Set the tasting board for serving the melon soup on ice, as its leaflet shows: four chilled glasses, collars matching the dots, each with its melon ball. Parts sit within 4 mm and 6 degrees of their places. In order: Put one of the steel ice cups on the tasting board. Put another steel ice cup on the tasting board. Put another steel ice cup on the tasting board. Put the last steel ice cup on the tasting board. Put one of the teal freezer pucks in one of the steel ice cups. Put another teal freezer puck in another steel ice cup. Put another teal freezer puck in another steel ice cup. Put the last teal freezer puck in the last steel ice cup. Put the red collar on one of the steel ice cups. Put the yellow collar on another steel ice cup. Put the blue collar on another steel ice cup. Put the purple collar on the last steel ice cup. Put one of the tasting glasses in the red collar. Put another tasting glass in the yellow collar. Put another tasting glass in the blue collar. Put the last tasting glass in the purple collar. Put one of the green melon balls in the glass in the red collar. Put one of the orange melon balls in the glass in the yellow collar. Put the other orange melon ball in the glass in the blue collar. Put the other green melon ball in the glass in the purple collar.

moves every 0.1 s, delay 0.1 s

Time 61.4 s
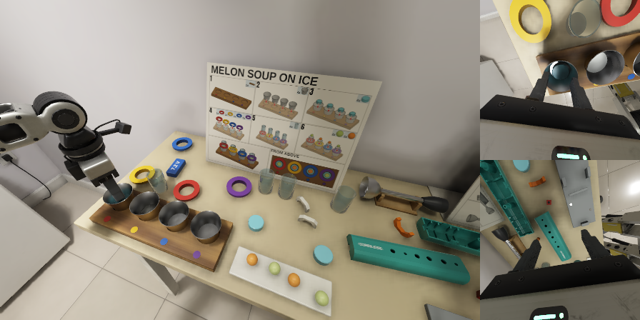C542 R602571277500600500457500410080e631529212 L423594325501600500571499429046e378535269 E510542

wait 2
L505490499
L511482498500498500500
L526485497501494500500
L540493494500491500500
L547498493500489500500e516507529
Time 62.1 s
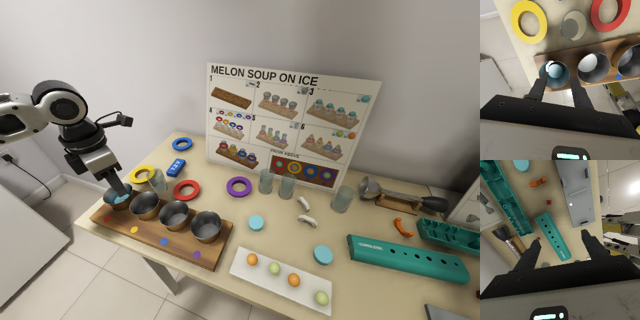C542 R602571277500600500457500410080e631529212 L429588325501600500574500432046e379536272 E510542

L548500493500489500507
L549500492500489500500
L549500492499488500500
L549500492499488500500
L549500492500489500500
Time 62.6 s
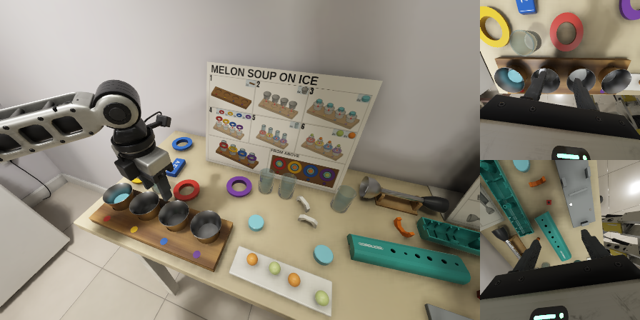C542 R602571277500600500457500410080e631529212 L456587321500600500586500449053e391541289 E510542

L550500492500489500500
L550501492500489499500e540505528
L549501492500489499500
L548500493500488500500
L548500493500488500500
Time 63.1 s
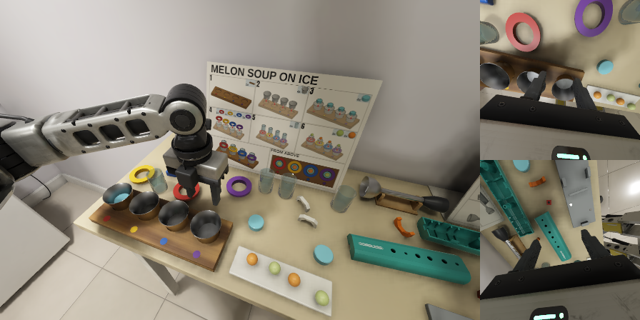C542 R602571277500600500457500410080e631529212 L483587316500600500595500469053e413544306 E510542

L548500493500489499500
L542502493500491499500
L534504494500492500500
L525505496500494500500
L517506497500497499500
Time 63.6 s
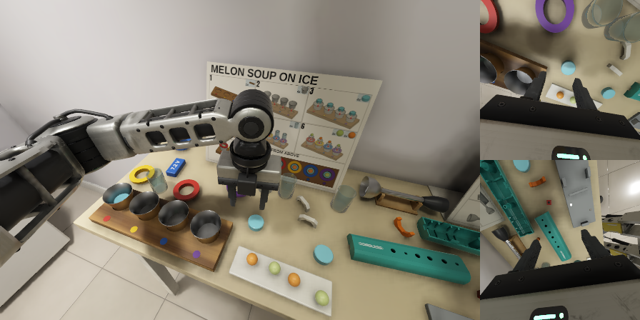C542 R602571277500600500457500410080e631529212 L507588313500600500599500488053e436547313 E510542

L508504499
hold
hold
hold
hold
L499513500500499500500
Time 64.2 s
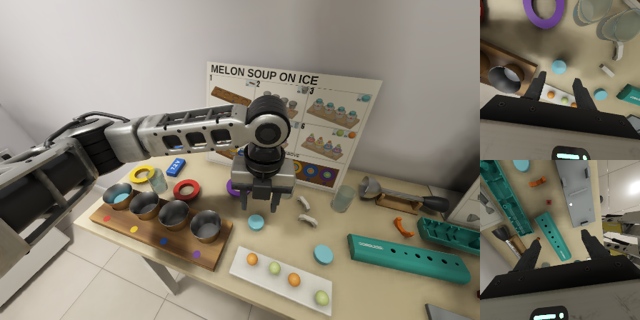C542 R602571277500600500457500410080e631529212 L511590312500600500600500491053e440548313 E510542

L499526501
L499531501
L499528500
L499521500
L500513500
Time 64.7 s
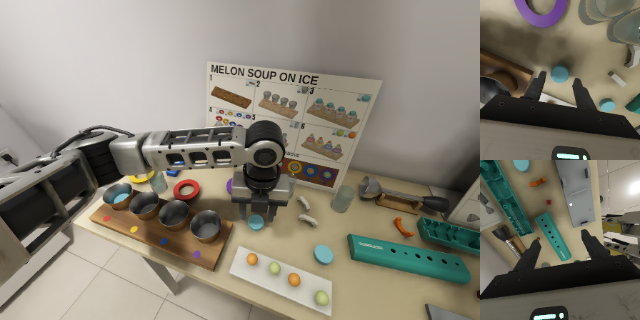C542 R602571277500600500457500410080e631529212 L511603312500600500600500491053e439555311 E510542

L500506500
hold
L500500500
L500500500500500500480
hold
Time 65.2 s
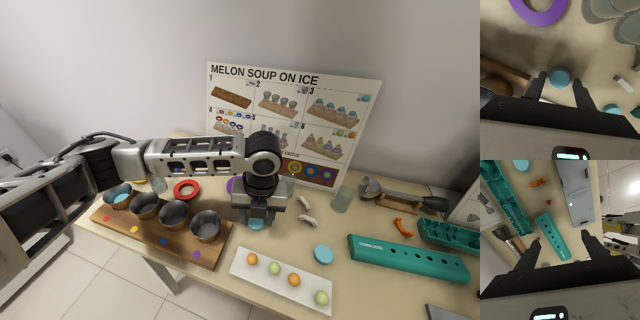C542 R602571277500600500457500410080e631529212 L511606312500600500600500491053e439556311 E510542

hold
hold
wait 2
L500489500e501491503
L500476500
L495465501
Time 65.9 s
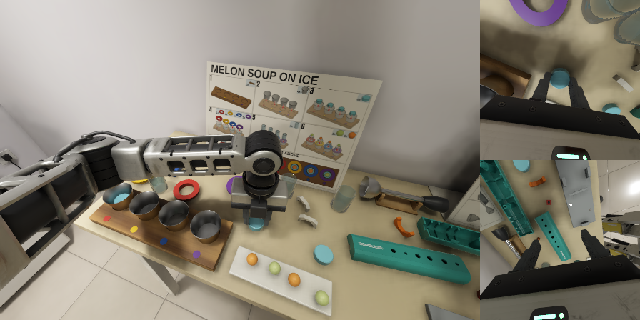C542 R602571277500600500457500410080e631529212 L511602312500600500600500491036e439552312 E510542

L487461501500501500500
L474466503500503500500e476476502
L461477504500503501500e462474498
L453488504500503501500e455483491
L451495504500504500500
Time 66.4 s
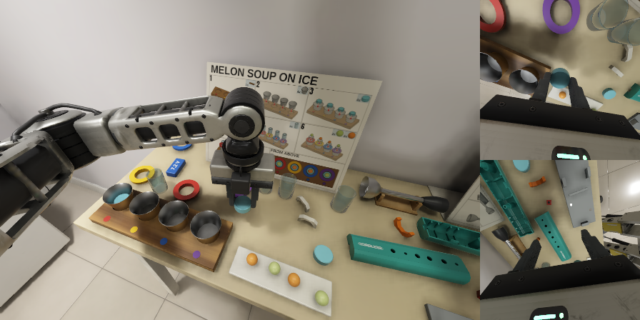C542 R602571277500600500457500410080e631529212 L500586313500600500599500488036e429543312 E510542

L450498505500504500500
L450500505499504501500
L450501505499503501500
L450501505500503500500
L451500505500504500500
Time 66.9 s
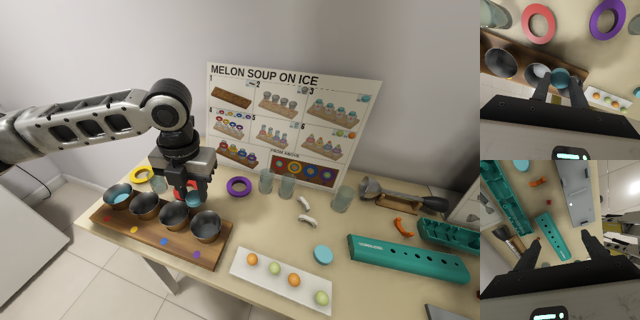C542 R602571277500600500457500410080e631529212 L470585316500600500598500481036e398540296 E510542

L452500505500504501500
L457500504500503501500
L464500503500502500500
L474500502500502500500
L482500502
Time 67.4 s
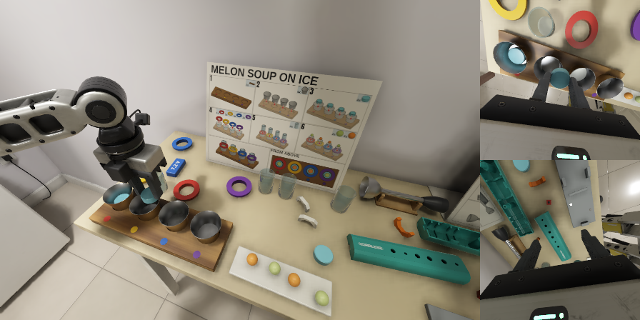C542 R602571277500600500457500410080e631529212 L448585318501600500597499475036e385537282 E510542

L491500502
hold
L500500500
hold
hold
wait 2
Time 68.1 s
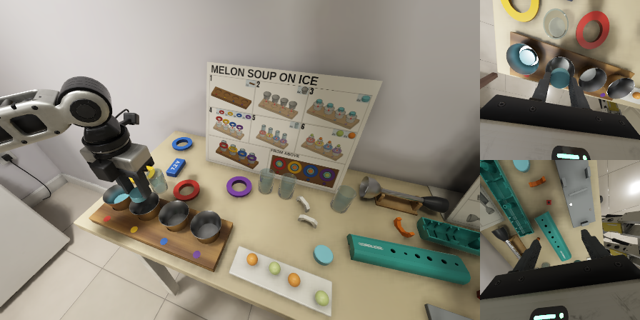C542 R602571277500600500457500410080e631529212 L443585318500600500597500474036e383536279 E510542

L500509500
L500518500
L500518500500501500500
L500513500
L500507500
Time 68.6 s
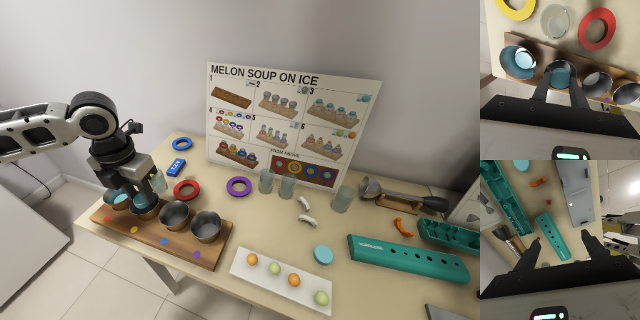C542 R602571277500600500457500410080e631529212 L443592318500600500596500473036e383538279 E510542

L500503500500500500510
hold
hold
hold
hold
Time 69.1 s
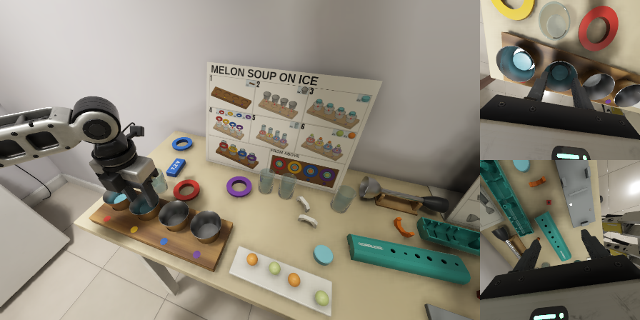C542 R602571277500600500457500410080e631529212 L443593318500600500596500473046e383538278 E510542

hold
hold
L500501500
hold
L500500500
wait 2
L505490499
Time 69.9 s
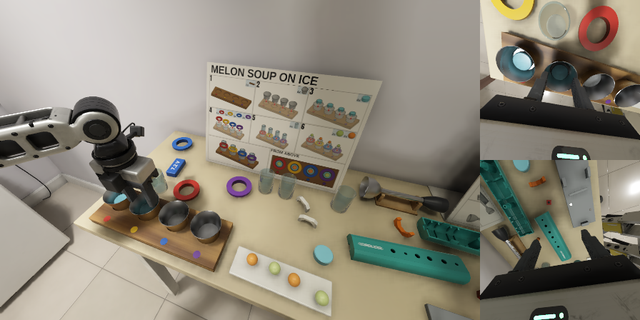C542 R602571277500600500457500410080e631529212 L443593318500600500596500473046e383538279 E510542

L513481497
L528485493e514498521
L542494489
L549498488
L550500487500500500507
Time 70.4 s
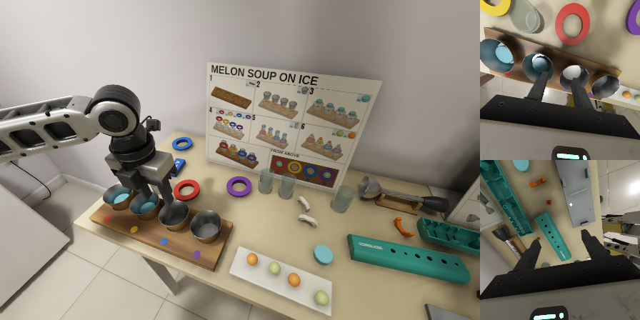C542 R602571277500600500457500410080e631529212 L461587314500600500596500473046e393539291 E510542

L551500487
L551500487
L551500488
L551501487e551502526
L551501487e552502521
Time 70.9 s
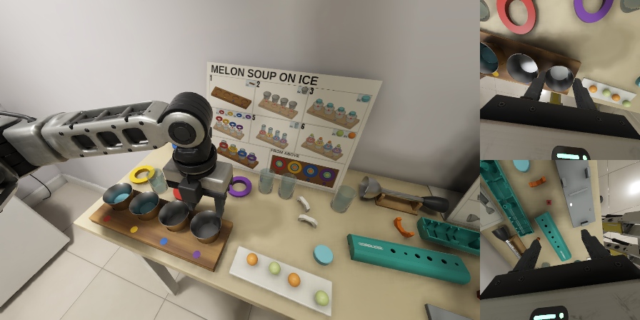C542 R602571277500600500457500410080e631529212 L486587308500600500596500473053e412543306 E510542

L551500487e554504516
L551500487e553502512
L551500488
L551500488
L551500487
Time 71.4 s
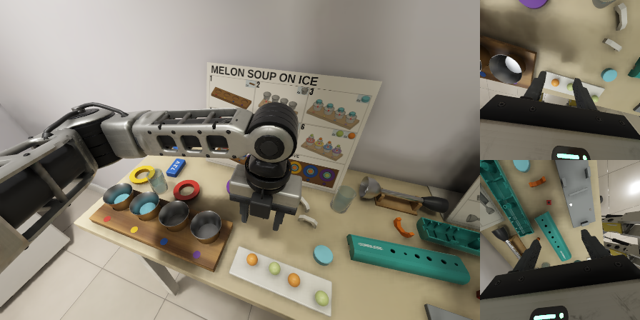C542 R602571277500600500457500410080e631529212 L514588301500600500596500473053e442544314 E510542

L550500487
L549500488
L544502489
L538504491
L527505494
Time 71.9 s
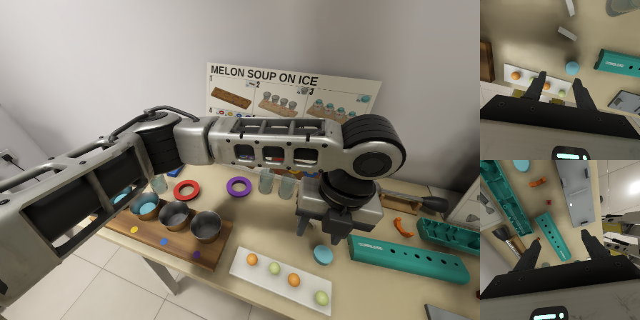C542 R602571277500600500457500410080e631529212 L542589294500600500596500473053e473544310 E510542

L518506496
L509504499
hold
L500500500
hold
hold
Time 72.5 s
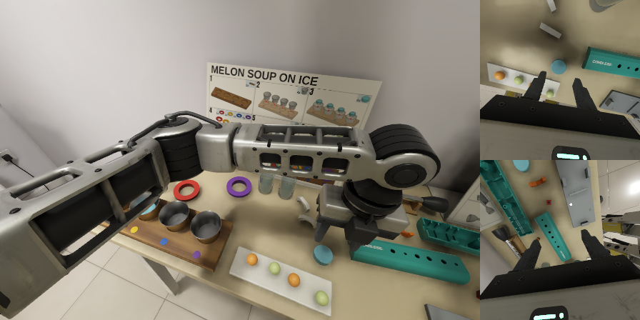C542 R602571277500600500457500410080e631529212 L547590293500600500596500473053e477544308 E510542

L498513500
L497526501
L498531501e496512499
L499529501
L500521500
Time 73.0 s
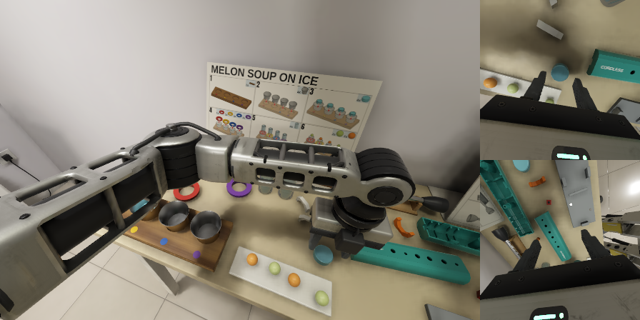C542 R602571277500600500457500410080e631529212 L546602293500600500596500473053e476549308 E510542

L500513500
L500506500
hold
L500500500
L500500500500500500480
hold
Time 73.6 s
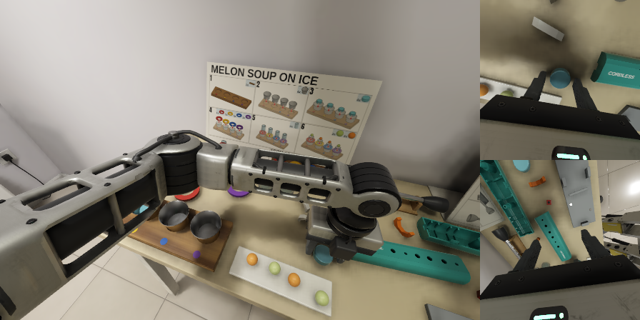C542 R602571277500600500457500410080e631529212 L546606293500600500596500473053e475551307 E510542

hold
hold
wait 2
L500487500
L499474500
L493463501
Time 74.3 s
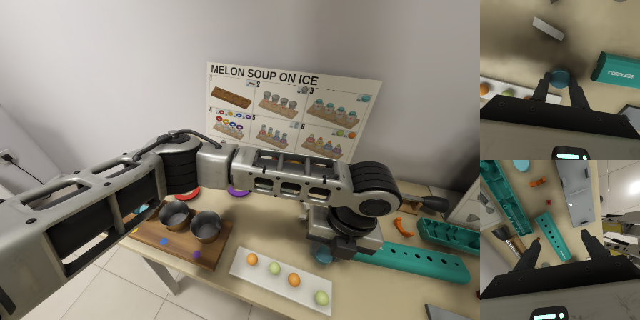C542 R602571277500600500457500410080e631529212 L546602294500600500596500473036e475549308 E510542

L485459503500501500500
L470467507500503500500
L457479509500504501500e460490514
L450490511499504501500e452495512
L448497512499505501500e448493509
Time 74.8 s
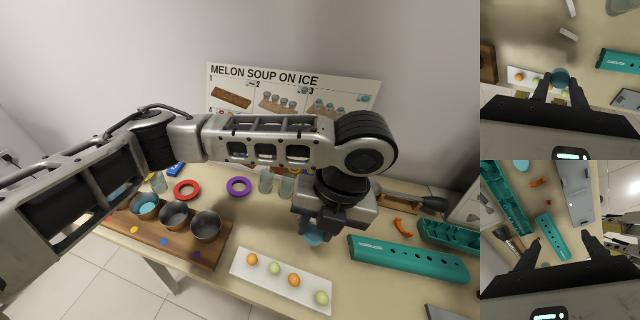C542 R602571277500600500457500410080e631529212 L531585297501600501595499469036e459542314 E510542

L447501511500505501500e444488506
L447501511500504501500e445490501
L447500512499504501500
L448500512499505500500
L448501511500505500500
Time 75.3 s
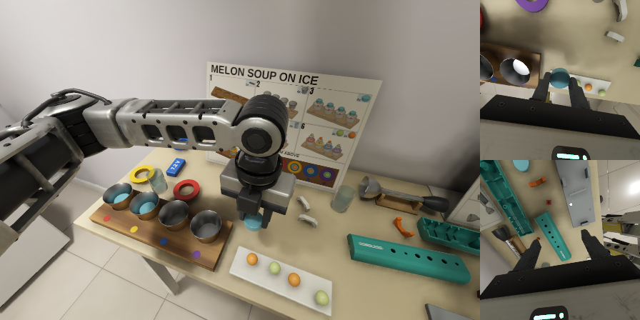C542 R602571277500600500457500410080e631529212 L505585302500600500592500462036e434539314 E510542

L448501511500505501500
L448501512500505501500
L449500512500504501500
L454500510500504501500
L461500508500504500500
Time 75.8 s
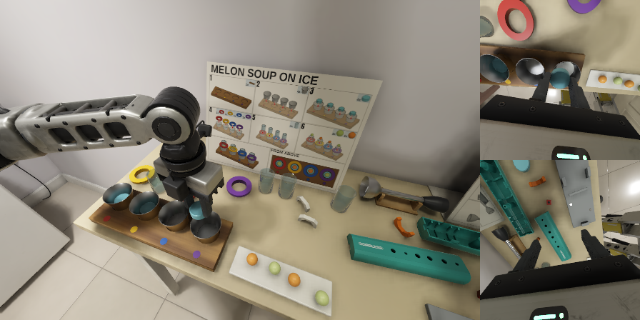C542 R602571277500600500457500410080e631529212 L474585309500600500588500453036e401538299 E510542

L471500506
L481500505500501501500
L491500503500501501500
L497500501
hold
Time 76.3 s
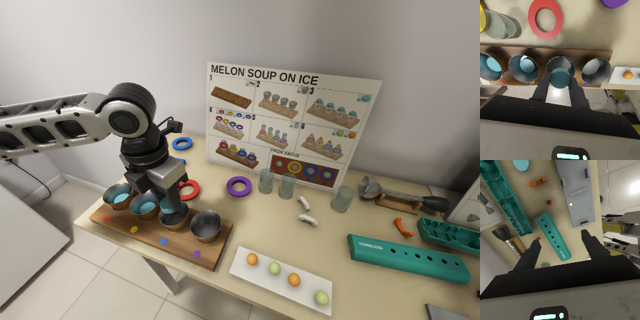C542 R602571277500600500457500410080e631529212 L462585311500600500586500450036e393537292 E510542

hold
hold
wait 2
L501509500
L502518500e500503500
L502518500
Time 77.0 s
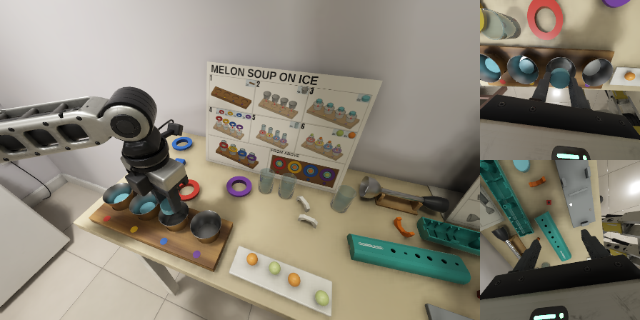C542 R602571277500600500457500410080e631529212 L463589311500600500586500450036e393538292 E510542

L501513500
L500508500
L500503500500500500510
L500501500
hold
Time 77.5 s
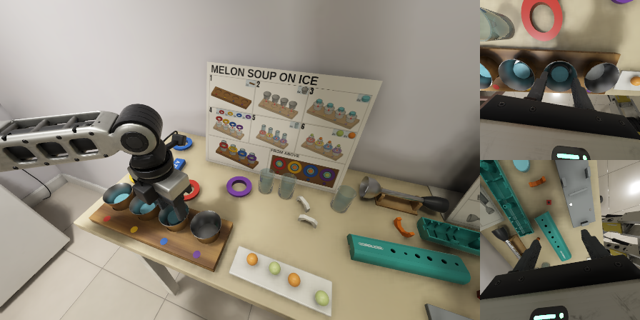C542 R602571277500600500457500410080e631529212 L463593311500600500586500450046e394539292 E510542

hold
hold
hold
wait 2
R511504499500496500474 L498488504
R523509498500491500500 L496478511
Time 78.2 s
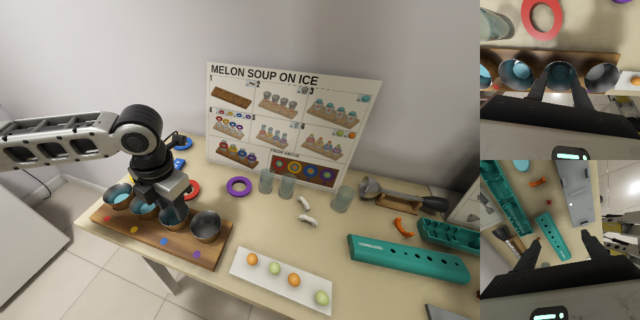C542 R602571277500600500457500410080e631529212 L463593311500600500586500450046e394539292 E510542

R534513497500487500500 L492476525
R541516497500484500500 L487479539
R544518496500483500500 L484481546
R545518496500483500500 L483482548
R545517496500482500500e497503494 L482482548
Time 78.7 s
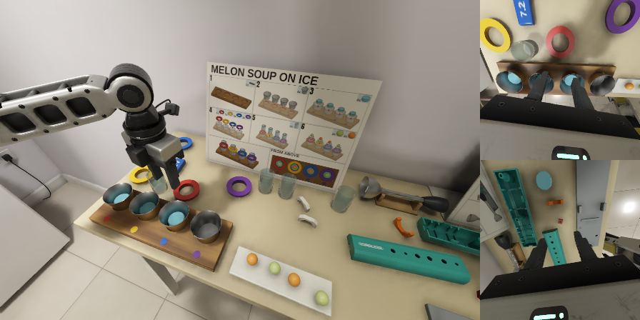C542 R623579275500600500484500401054e629530203 L457581330500600500586500450046e395534294 E510542

R544517497500482500500e499504497 L483482548e512491510
R540517497500484499500 L485485543e512490511
R534516497500487499500 L487487537
R525513498500490499500 L490491528
R516509499500494500500 L493493519
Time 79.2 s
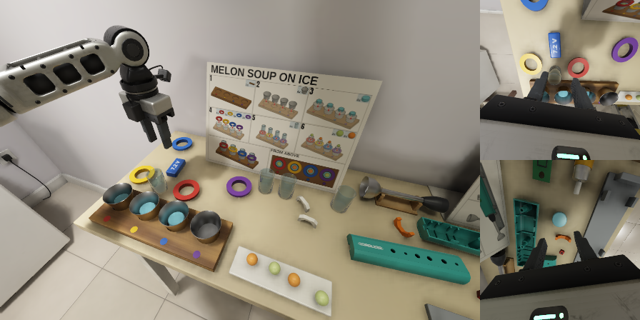C542 R644588273500600499512499401054e629531203 L448572353500600499586499450046e402530300 E510542

R508504500500497500500 L497496510
R502501500 L499499503
hold
hold
hold
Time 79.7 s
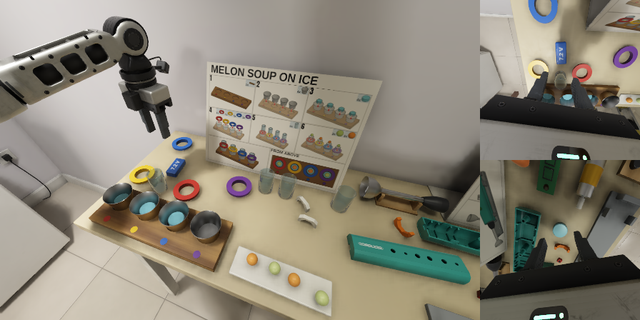C542 R647590273500600499517499401054e629531204 L447571356500600500586500450046e403530301 E510542

R497513500
R494526500
R495531500501500500500
R498529500
R499521500
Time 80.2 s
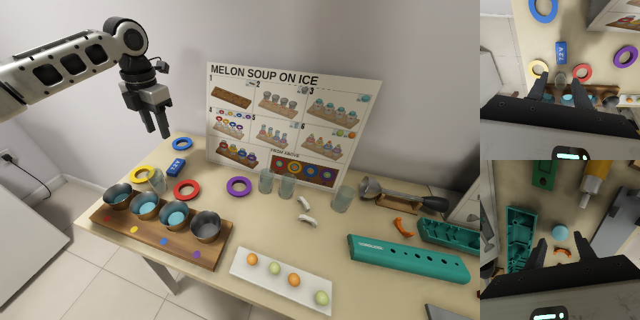C542 R645601273500600500517500401054e629531205 L447571356500600500586500450046e403530301 E510542

R500513500
R500506500
hold
hold
R500500500500500500480
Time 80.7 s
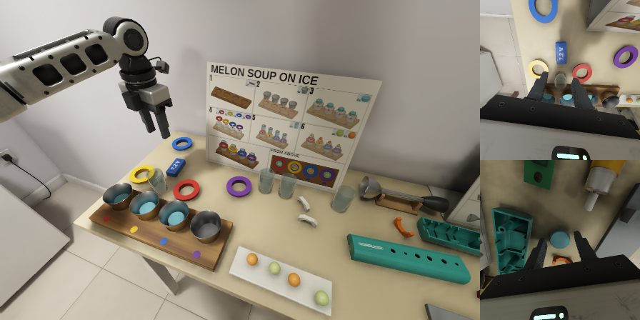C542 R645606273500600500517500401054e629531205 L447571356500600500586500450046e403530301 E510542

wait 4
R500500500500500500496
hold
hold
R500487500
R498474501
